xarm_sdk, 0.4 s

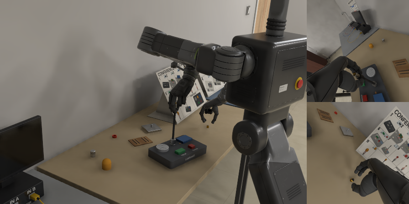R 437 -242 43, -1 0 -100, 90 43 -1, 30, tips 15 25 124, 24 70 125, 6 69 125, -10 41 66, -21 39 59. L 350 102 215, 2 4 -100, 23 -97 -3, 11, tips 17 -32 124, 23 -59 125, 6 -57 125, -10 -43 56, -22 -42 51. Base. Camera -693 1148 799, 70 -62 -35, -65 -76 5
right.set_servo_cartesian([437.2, -241.5, 42.7, -179.6, 0.0, 115.5])
right.set_gripper_position(262)
right.move_thumb(15.3, 24.7, 124.3)
right.move_index(24.1, 69.7, 125.5)
right.move_middle(6.3, 69.0, 125.3)
right.move_ring(-9.7, 40.6, 65.7)
right.move_little(-21.1, 39.0, 59.4)
left.set_servo_cartesian([349.9, 102.2, 215.5, -178.2, -1.6, 13.3])
left.set_gripper_position(95)
left.move_thumb(17.0, -32.2, 124.4)
left.move_index(23.5, -58.9, 125.4)
left.move_middle(6.4, -57.0, 125.5)
left.move_ring(-10.2, -43.4, 56.2)
left.move_little(-21.9, -41.8, 51.0)
base.move(0.0, 0.0, 0.0)

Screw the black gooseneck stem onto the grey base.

right.set_servo_cartesian([436.6, -241.6, 41.4, -179.5, 0.0, 115.4])
right.set_gripper_position(264)
right.move_thumb(15.4, 25.1, 124.3)
right.move_index(24.1, 69.8, 125.4)
right.move_middle(6.3, 68.9, 125.3)
right.move_ring(-9.7, 40.6, 65.8)
right.move_little(-21.6, 39.1, 58.8)
left.set_servo_cartesian([349.9, 102.4, 215.6, -178.2, -1.6, 10.8])
left.set_gripper_position(156)
left.move_thumb(17.0, -28.2, 124.6)
left.move_index(22.9, -62.3, 125.9)
left.move_middle(6.3, -60.9, 125.6)
left.move_ring(-10.3, -43.6, 56.1)
left.move_little(-21.5, -41.8, 50.9)
base.move(0.1, 0.0, 0.0)
